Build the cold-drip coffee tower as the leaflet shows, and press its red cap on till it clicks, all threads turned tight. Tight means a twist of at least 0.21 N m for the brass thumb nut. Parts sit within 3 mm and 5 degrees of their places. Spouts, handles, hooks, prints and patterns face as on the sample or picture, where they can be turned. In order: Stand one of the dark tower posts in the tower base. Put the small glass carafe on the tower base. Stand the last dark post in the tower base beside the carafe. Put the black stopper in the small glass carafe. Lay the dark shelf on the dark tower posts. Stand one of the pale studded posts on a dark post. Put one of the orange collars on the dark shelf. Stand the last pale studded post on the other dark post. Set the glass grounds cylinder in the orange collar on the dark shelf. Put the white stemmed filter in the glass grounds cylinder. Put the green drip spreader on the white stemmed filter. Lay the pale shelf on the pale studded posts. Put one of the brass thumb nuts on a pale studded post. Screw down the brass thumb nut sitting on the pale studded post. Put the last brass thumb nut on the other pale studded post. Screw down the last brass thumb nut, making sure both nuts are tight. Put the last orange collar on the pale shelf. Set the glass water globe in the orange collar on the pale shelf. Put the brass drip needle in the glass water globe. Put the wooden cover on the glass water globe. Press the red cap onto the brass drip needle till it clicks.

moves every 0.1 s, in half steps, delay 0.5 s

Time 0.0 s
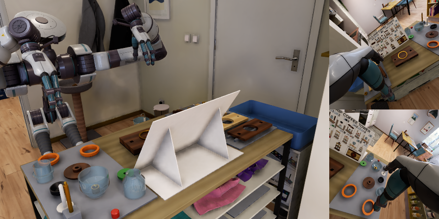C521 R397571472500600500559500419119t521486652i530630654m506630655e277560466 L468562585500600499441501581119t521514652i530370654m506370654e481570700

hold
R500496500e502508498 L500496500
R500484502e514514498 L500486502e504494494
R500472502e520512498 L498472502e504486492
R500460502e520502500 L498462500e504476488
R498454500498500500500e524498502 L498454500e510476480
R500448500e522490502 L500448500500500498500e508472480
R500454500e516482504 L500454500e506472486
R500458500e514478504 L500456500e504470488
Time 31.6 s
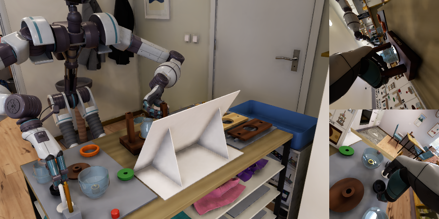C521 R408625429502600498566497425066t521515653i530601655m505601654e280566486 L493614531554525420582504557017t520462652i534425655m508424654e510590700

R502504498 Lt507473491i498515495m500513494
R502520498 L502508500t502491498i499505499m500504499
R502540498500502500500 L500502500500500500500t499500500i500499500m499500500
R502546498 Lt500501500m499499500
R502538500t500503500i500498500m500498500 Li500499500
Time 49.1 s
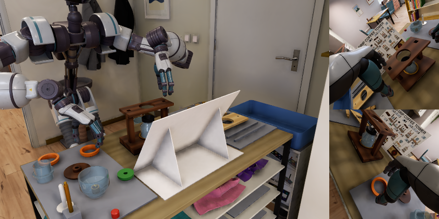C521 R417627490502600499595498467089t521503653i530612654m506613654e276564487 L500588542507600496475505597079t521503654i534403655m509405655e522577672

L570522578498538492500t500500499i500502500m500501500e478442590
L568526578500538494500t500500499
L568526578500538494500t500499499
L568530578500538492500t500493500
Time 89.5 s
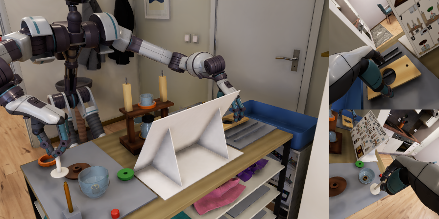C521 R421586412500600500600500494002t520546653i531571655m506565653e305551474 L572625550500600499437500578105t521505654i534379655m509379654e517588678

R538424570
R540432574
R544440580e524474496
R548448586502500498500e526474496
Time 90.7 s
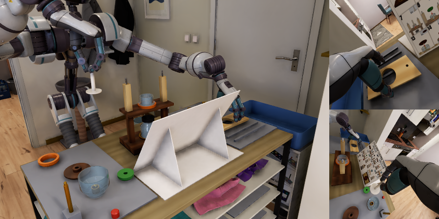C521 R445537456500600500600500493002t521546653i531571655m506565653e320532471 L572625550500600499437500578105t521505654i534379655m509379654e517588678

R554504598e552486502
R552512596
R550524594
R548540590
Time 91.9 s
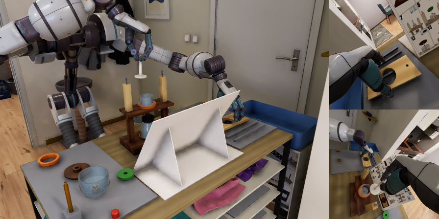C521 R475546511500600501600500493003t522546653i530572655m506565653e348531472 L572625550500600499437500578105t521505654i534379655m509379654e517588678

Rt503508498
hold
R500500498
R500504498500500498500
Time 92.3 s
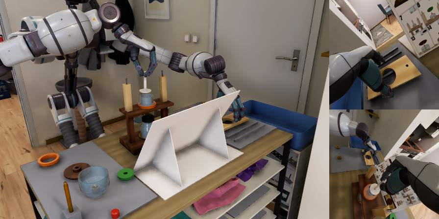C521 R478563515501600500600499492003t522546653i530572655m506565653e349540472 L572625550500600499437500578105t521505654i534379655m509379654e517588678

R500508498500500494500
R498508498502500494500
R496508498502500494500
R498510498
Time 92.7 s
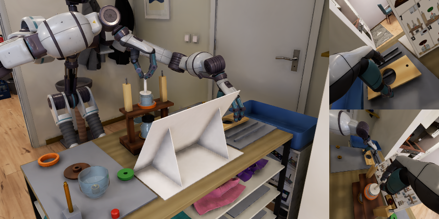C521 R478563515501600500600499492003t523545653i530572655m506565653e349540472 L572625550500600499437500578105t521505654i534379655m509379654e517588678

R500512498500500498500
R502510500
R500512500e498500500
R500512502e494498498
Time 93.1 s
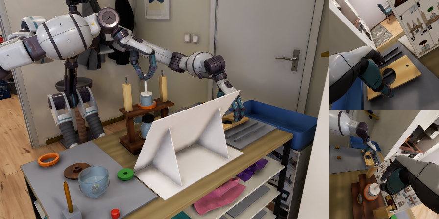C521 R478565515505600501600495492003t523545653i530572655m506565653e346542472 L572625550500600499437500578105t521505654i534379655m509379654e517588678

R500512500e498502500
R500510500
R500510500
R500514500
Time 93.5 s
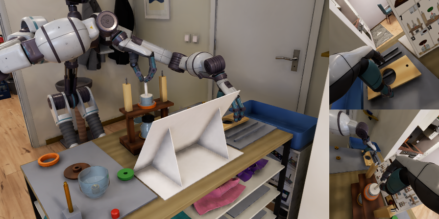C521 R478567515506600501600494492003t523545653i530572655m506565653e345543472 L572625550500600499437500578105t521505654i534379655m509379654e517588678

R500512500
R500512500
R500512500
R500512500
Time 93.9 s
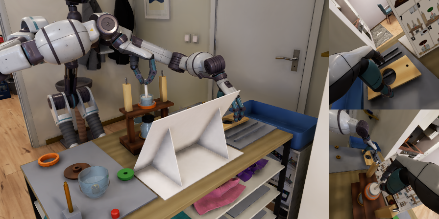C521 R478569515506600501600494492003t523545653i530572655m506565653e345544472 L572625550500600499437500578105t521505654i534379655m509379654e517588678

R500510500
R500510500t501508498
R500512500
R500512500
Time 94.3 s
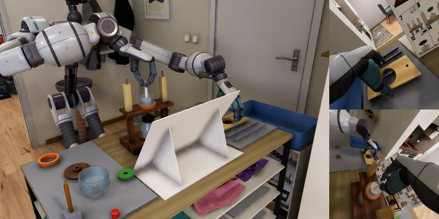C521 R478572515506600501600494492003t523545653i530572655m506565653e345546472 L572625550500600499437500578105t521505654i534379655m509379654e517588678

R500512500
R500512500
R500512500
R500512500
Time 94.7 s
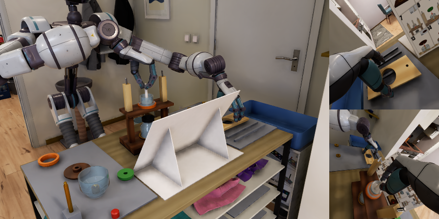C521 R478574515506600501600494492003t523545653i530572655m506565653e344547472 L572625550500600499437500578105t521505654i534379655m509379654e517588678

R500512500
R500512500
R500510500
R500510500
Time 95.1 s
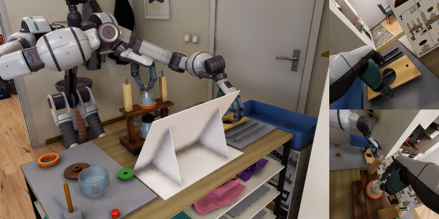C521 R478577515506600501600494492003t522545653i530571655m506565653e344549472 L572625550500600499437500578105t521505654i534379655m509379654e517588678

R500512500
hold
R500504500
hold
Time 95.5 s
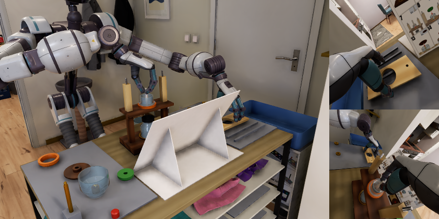C521 R478580515506600501600494492003t522545653i530571655m506565653e344550472 L572625550500600499437500578105t521505654i534379655m509379654e517588678

hold
R500502500500498500500t502507498i499492497
R502502500500496500500t501503499i500497499
Rt500499500i501500500
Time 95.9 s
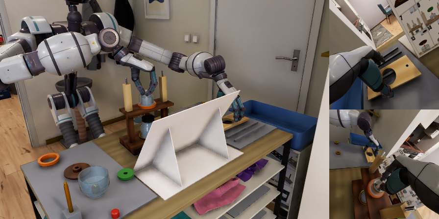C521 R478581515506600501599494492003t522545653i530572655m506565653e344551472 L572625550500600499437500578105t521505654i534379655m509379654e517588678

R500500500i500501500m500501500
Rt500499500m500502500
R500498500t500499500i500501500
R500480500500502500500t500498500i500502500m500503500e502482498
R500456500500504500500i500501500m500501500
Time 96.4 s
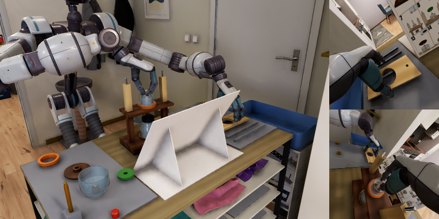C521 R478581515506600501600494494004t522545653i530572655m506565653e344551473 L572625550500600499437500578105t521505654i534379655m509379654e517588678

R500424498500506500500t500496500i500504500m500506501
R498404494500506500500t500493500i500507500m500511501
R496392482500512500500t500490500i500509500m500514501e508438498
R492396468500520502500t500489500i500510500m500514501
R486408446500524502500t500489500i500510500m500512501
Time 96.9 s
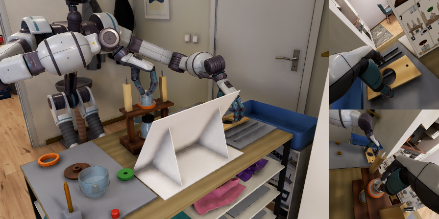C521 R478579514506600501600494493008t522543653i530575655m506568653e344548472 L572625550500600499437500578105t521505654i534379655m509379654e517588678

R482428424500526502500t500489500i500511499m500512500
R476460404500528502500t500488500i500511500m500511500
R474486394500528500500t500488500i500511500m500511500e462486498
R474512392500526500500t500490500i500509500m500509500e460498498
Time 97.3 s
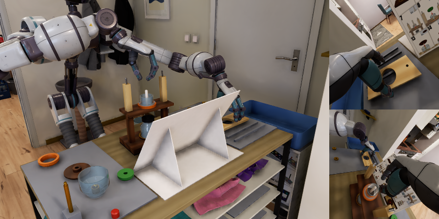C521 R477562513506600501599494488023t522536653i530581655m506578654e345540472 L572625550500600499437500578105t521505654i534379655m509379654e517588678

R474526394498526502500e464506498
R476546400498526502500t500498500e468516498
R478558406498528500500
R480570416498528500500
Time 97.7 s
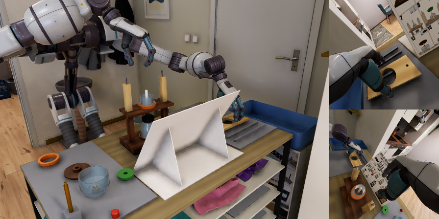C521 R473546495505600500594495467056t522520653i530596655m506596654e340531471 L572625550500600499437500578105t521505654i534379655m509379654e517588678

R480582426498526502500
R484594438498526502500
R488600448498526500500e488536502
R492604458498528500500e494536502
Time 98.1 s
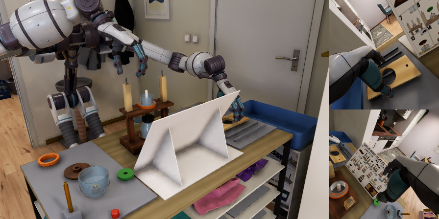C521 R468553473504600500586496449070t521513653i530603655m506603654e332534471 L572625550500600499437500578105t521505654i534379655m509379654e517588678

R492608466500528500500e500540502
R494614476500526502500e506548504
R496612480498526502500e510544504
R496612484498526502500
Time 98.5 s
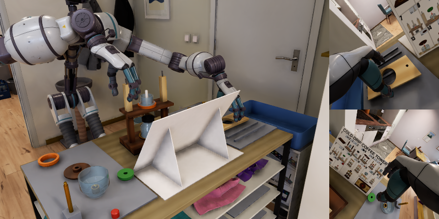C521 R464570458503600498574497433070t521513653i530604655m506603654e329542471 L572625550500600499437500578105t521505654i534379655m509379654e517588678

R496616490500526502500
R500610492498522500500e516550510
R500604496498516500500e514544510
R500584498e508534508
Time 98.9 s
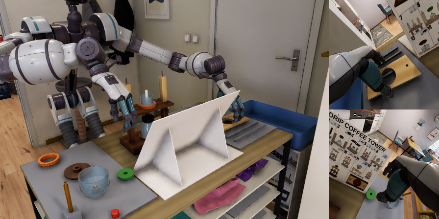C521 R462593451502600498560497420070t521513653i530604655m506603654e329551472 L572625550500600499437500578105t521505654i534379655m509379654e517588678

R500562502500504500500
R500530500
hold
hold
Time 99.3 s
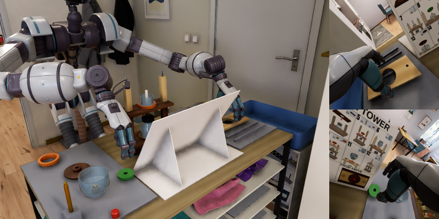C521 R462614449501600498546497411070t521513653i530604655m506603654e332559473 L572625550500600499437500578105t521505654i534379655m509379654e517588678

hold
R498518500
R498534500
R498542500
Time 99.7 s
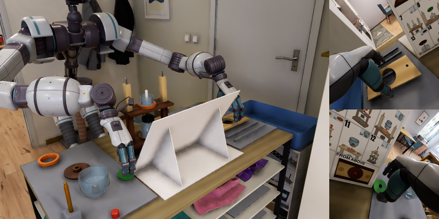C521 R462627448501600497543497410070t521513653i530604655m506603654e333565474 L572625550500600499437500578105t521505654i534379655m509379654e517588678

R500532500t500503500i500498500m500498500
R500522500t500506500i500495500m500495500
Rt500509500i500491500m500492500
R500504500t500511500i500490500m500490500
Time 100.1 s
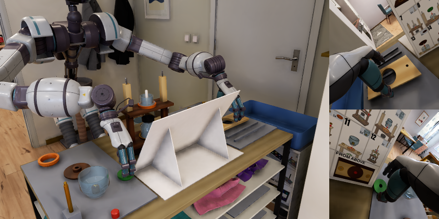C521 R461631449501600497543497410070t521513653i530604655m506603654e333567475 L572625550500600499437500578105t521505654i534379655m509379654e517588678

R500502500t500499500i500498500m500498500
Rt500503500i499499500
Rt501509499i499495499m500500499
Rt501514498i500492499m500497499
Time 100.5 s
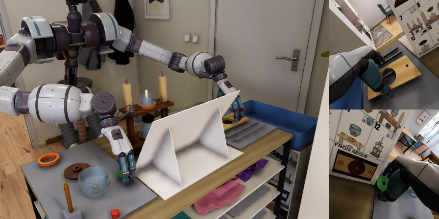C521 R461635448501600497543497410063t522516653i530600655m506600654e333569475 L572625550500600499437500578105t521505654i534379655m509379654e517588678

Ri500492499
R500500500t501514498i500490499m500494500
R500486500e500486496
R502466500i500489499
R502436500
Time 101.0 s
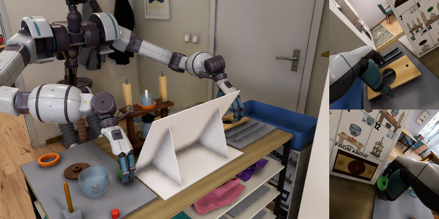C521 R461635449501600498543497410054t521521653i530595654m506595654e333569476 L572625550500600499437500578105t521505654i534379655m509379654e517588678

R500416502500498500500
R500396502500496500500e494452488
R500390504500496500500e496446488
R502386508500494500500e500448490
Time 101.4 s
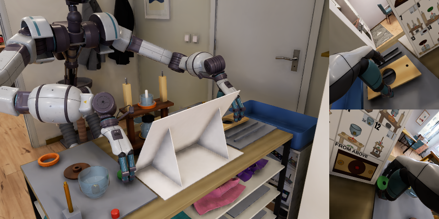C521 R461635449501600497543497410052t521522653i530595655m505594655e333568475 L572625550500600499437500578105t521505654i534379655m509379654e517588678

R504386510502494502500e502450492
R504386514502494502500e506452494
R504388516500494500500e508454496
R506390522500494500500e510452496
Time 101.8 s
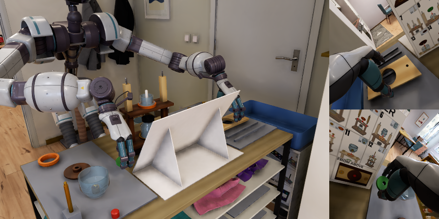C521 R461615449502600497544497410052t521522653i531595655m505594655e332558473 L572625550500600499437500578105t521505654i534379655m509379654e517588678

R506392528500492502500e514450496
R510392536500492502500e522452498
R512394544500494500500e526452500
R514404556502494500500e526454500
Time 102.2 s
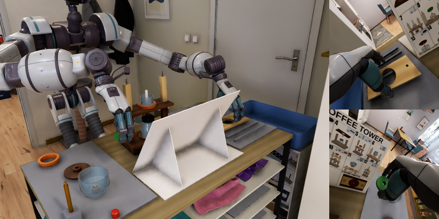C521 R462591451501600497548497412052t521522653i531595655m505594655e333548471 L572625550500600499437500578105t521505654i534379655m509379654e517588678

R516414568500494500500e532458502
R520432584500494502500e542466504
R524446596500494502500e546468506
R526476604502494502500e548482506
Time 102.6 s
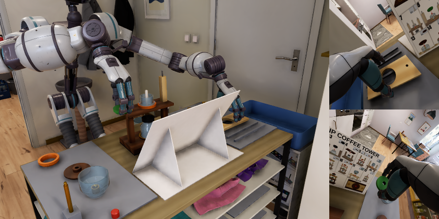C521 R464568458501600497552497415052t521522653i531595655m505594655e336538471 L572625550500600499437500578105t521505654i534379655m509379654e517588678

R528492606500494500500e552490508
R528510608500492500500e552500508
R526518608502492500500e554502510
R524536604502494502500e558510512
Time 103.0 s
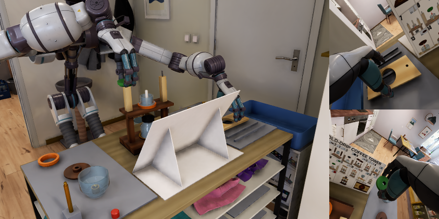C521 R467552474501600497556497417052t521522653i531595655m505594655e344530472 L572625550500600499437500578105t521505654i534379655m509379654e517588678

R522550594500494502500e554520512
R520572574500494500500e542536510
R514584552502496500500e524542506
R506578526e512540504
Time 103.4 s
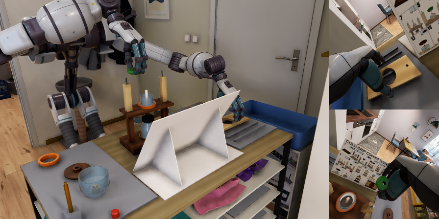C521 R473551496502600497560497420052t521522653i531595655m505594655e355529474 L572625550500600499437500578105t521505654i534379655m509379654e517588678

R502556510e500530500
R498532502
hold
hold
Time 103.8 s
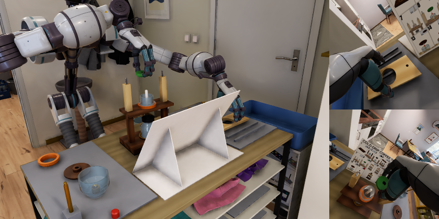C521 R477561513501600497563497422052t521522653i531595655m505594655e363533475 L572625550500600499437500578105t521505654i534379655m509379654e517588678

hold
R502502500
R502504500
R500508500498500500500
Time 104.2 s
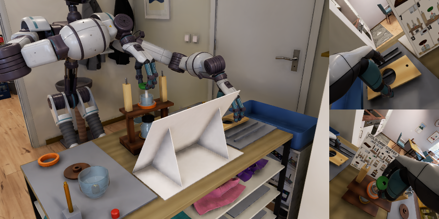C521 R478573517501600498564498423052t521522653i531595655m505594655e364540476 L572625550500600499437500578105t521505654i534379655m509379654e517588678

R500508500
R502508500
R502508500
R502510500
